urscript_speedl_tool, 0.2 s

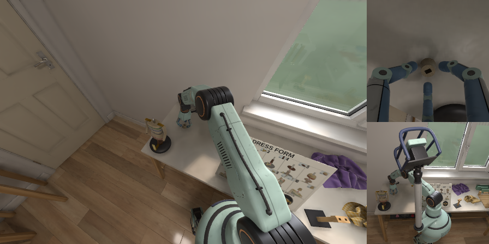R 10 752 567, 0 100 -1, -19 -1 -98, 44, tips 0 -30 147, 26 15 147, -26 15 146. Base. Camera 790, 0 79 61, 100 0 0

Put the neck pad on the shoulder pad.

speedl(in_tool([0.002, 0.001, 0.056, 0.00, 0.00, 0.00]), a=5)
rq_move(176)
set_thumb([0.000, 0.000, 0.000])
set_index([0.000, 0.000, 0.000])
set_middle([0.000, 0.000, 0.000])
set_base([0.000, 0.000, 0.00])
